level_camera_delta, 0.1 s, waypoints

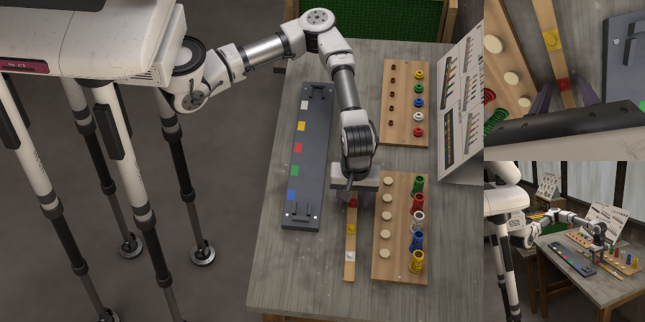R 165 1451 1017, 0 100 0, -99 0 13, 50. Base. Camera 2352, -6 78 62, 100 7 0

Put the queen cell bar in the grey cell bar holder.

R500507500501500500500 B500500500
